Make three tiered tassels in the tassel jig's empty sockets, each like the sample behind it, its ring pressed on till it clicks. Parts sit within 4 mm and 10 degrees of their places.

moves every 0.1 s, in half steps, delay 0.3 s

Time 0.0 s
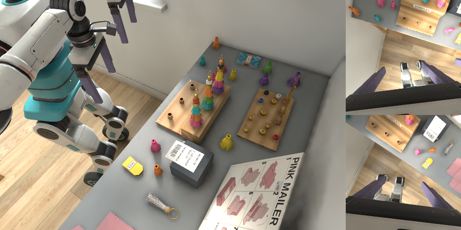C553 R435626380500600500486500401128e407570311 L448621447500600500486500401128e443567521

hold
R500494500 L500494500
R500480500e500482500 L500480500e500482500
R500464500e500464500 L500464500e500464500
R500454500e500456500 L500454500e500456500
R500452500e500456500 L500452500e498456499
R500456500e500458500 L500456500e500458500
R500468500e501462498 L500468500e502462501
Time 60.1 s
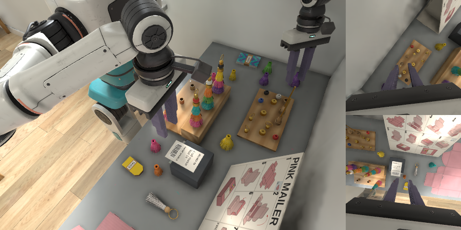C553 R489608324501600500446500416033e420561301 L597642387504597475402499479033e557576469

hold
hold
hold
L498510499
L498524499
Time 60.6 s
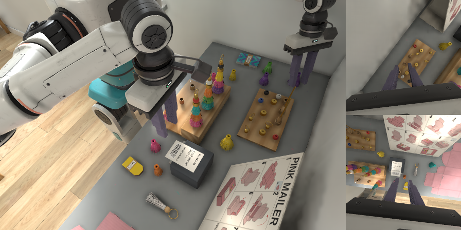C553 R489608324501600500446500416033e420561301 L599645387505597475402500479033e557577469

L500540500
L500548500
L500548500
L500544500
L500532500
L500518500
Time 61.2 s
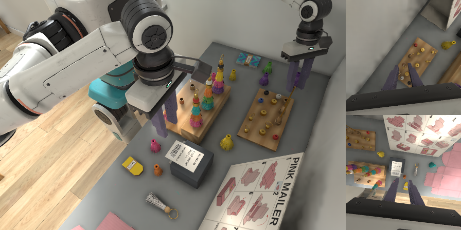C553 R489608324501600500446500416033e420561301 L598655387505597475402500479033e556583468

L501506498
hold
hold
L500500500500500500467
hold
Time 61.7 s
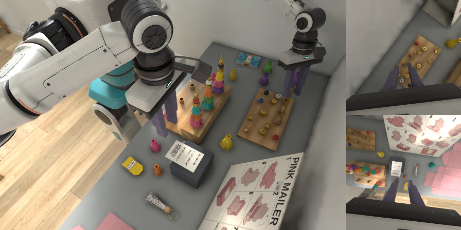C553 R489608324501600500446500416033e420561301 L599661387505597475402500479033e556585468

hold
hold
hold
hold
hold
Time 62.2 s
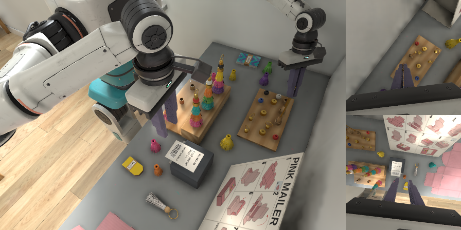C553 R489608324501600500446500416033e420561301 L599661387505597475402500479004e556585468

hold
R496512489 L499474502
R493524475500502500500 L497450500
R487538460500508500500 L490440496e502466507
R485548450500516500500 L474444493e502464510
R485552447500520500500 L451448489500502500500
R485552447500524500500 L427452484500506500500
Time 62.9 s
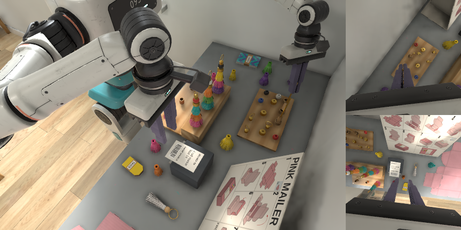C553 R488613319501600500444500417033e417564300 L597652387505597475402500479004e557581469

R483554446499526502500 L412456479500512500500
R483554446497526500500 L405462478502520501500
R483554446498524499500 L401468477502526501500
R483552446500524500500 L401470477500528503500e498482493
R485552447500526500500 L399474476499530502500e497480485
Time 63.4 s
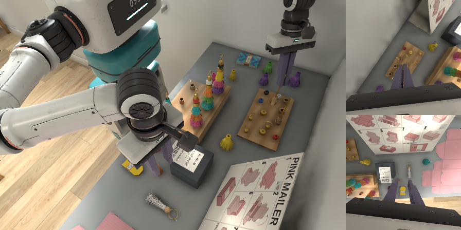C553 R483628304500600500427500432033e409570299 L578639382504597474401501488004e557574473

R485554447500526500500 L398478478500530500500
R483554446500524500500 L398480480502530501500
R485552444498524499500 L397482482500530503500
R485550444498526499500 L397488488499530502500
R486550446500526500500 L395492493500530500500
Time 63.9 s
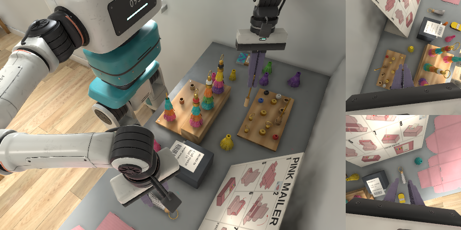C553 R479643289500600501413500451033e404575299 L549632376497597475401501516004e556569468

R485550444500524500500 L397496506502528501500e496490480
R485550444497522500500 L401502523500528503500e497490492
R485550447497518500500 L410508543500530503500
R485548450498512499500e514506496 L418512561500530500500
R490542457e511504499 L427516572500530500500
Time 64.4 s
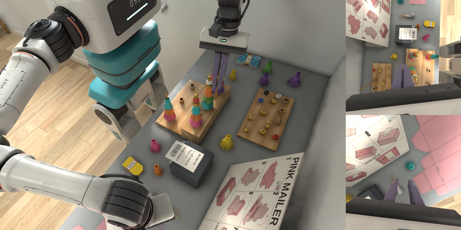C553 R474657273500600500404500473033e405579299 L521630377490597476409501542004e555567463

R493536468 L436520580502528501500
R494528482 L443530581502528501500
R498520493 L453540576502526501500
R500514497 L463550561502520501500
R498510499 L476556543502514501500
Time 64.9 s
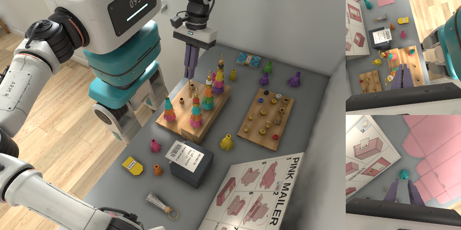C553 R472668263500600500402500478033e408582299 L501636397484597480425501566004e556570471

R500504500 L488552524e502524510
L494544510
L499530504
L500518500
hold
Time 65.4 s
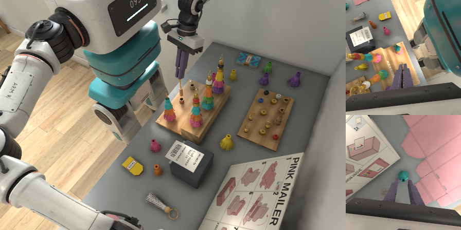C553 R471670263500600500402500478033e408583299 L495649407481597482432500574004e557578475

L500502500
L500500500500502500500
hold
hold
R501510498500500500492 L500504500
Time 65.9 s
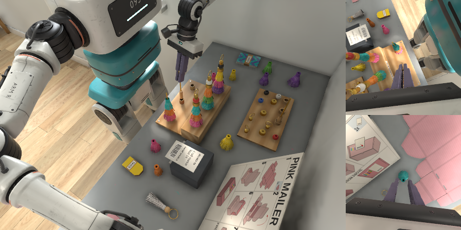C553 R471670263500600500402500478033e408583299 L495652407481597483433500574004e557579475

R501518498 L502510501
R500524500 L502516501
R500526500 L501516498
R500522500 L501516498
R500514500 L500518500
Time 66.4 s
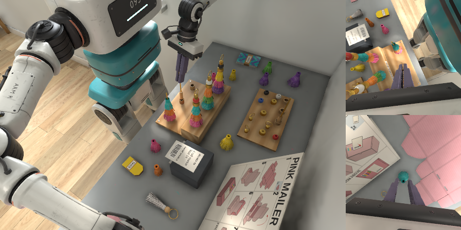C553 R472674263500600500402500478025e409584299 L495654407481597483433500574004e557581476

L500518500
R500502500 L500514500
L500508500
hold
hold
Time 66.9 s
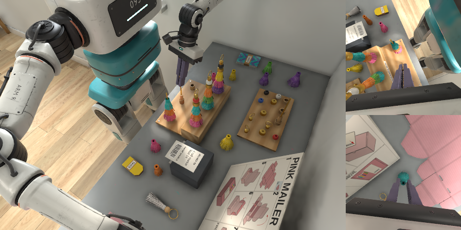C553 R472677263500600500402500478025e410585299 L495658407481597483433500574004e557584475

hold
R500500500500500500497 L500500500500500500529
R500500500500500500496
hold
R500500500500500500497
hold
R500500500500500500497
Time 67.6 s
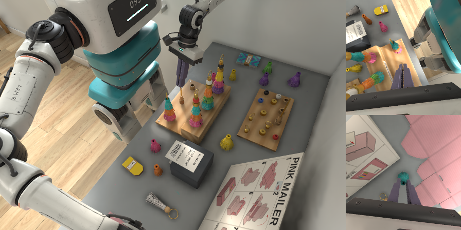C553 R472677263500600500402500478021e410585299 L495659407481597483433500574004e557584475

hold
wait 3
R504474511 L500476500
R506448524502502501500 L500450500
R510434546502504501500 L504428501500498500500
R515430568500508500500 L511416502501496498500
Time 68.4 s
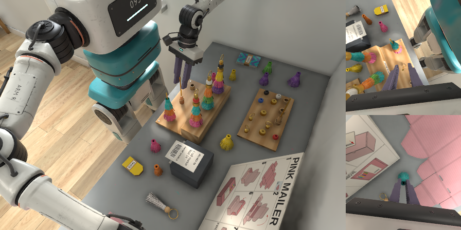C553 R472677263500600500402500478016e409584299 L495658407481597483433500574033e557583475

R516432580500514500500 L523412504504494495500e495438506
R516438585500518500500 L537416506508490494500e494436510
R518442589502522501500 L554424507511486491500
R518446589502524501500 L567432511512484489500
R518450592502524501500 L577442511515482489500
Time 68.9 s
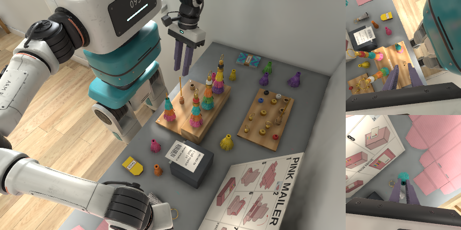C553 R475658280500600499401500487016e403578299 L499637408484597484430501571033e556568478

R517452597503524500500 L586454511515482489500
R517454597503526500500 L590468512515482489500
R516458598502526501500e531480498 L595478513515484489500
R514462600502524501500e538476499 L598492516515484489500
R514464600503524500500e543480500 L598504516515482489500
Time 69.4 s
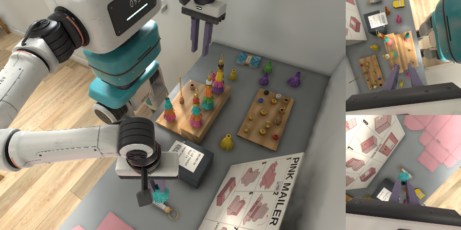C553 R480644305500600499400500509016e406575299 L520620411495600494419500559033e555560483

R514468600503526500500e551480502 L593518517515482489500
R514472602502526501500e558474503 L591528520516482490500
R515476605502524501500 L588538526516482490500
R516478604503524500500 L583544530516482490500
R516482604501526498500 L579548534516482490500e504514493
